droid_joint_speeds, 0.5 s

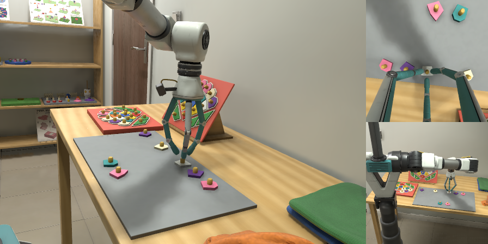R joints 48 76 -73 102 75 -69 -28, 456 -507 826, -1 0 -100, 57 82 0, 22, tips 0 -17 200, 15 9 200, -15 9 200. Torso joints 448. Base. Camera -68 -1098 1125, 63 73 -26, 76 -64 6

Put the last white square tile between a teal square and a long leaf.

[-0.03, -0.03, -0.01, -0.03, -0.04, 0.04, 0.01, 0.88, 0.000, 0.000, 0.000, 0.000, 0.000, 0.000, 0.000, 0.000, 0.000, 0.000, 0.000, 0.000, 0.000]
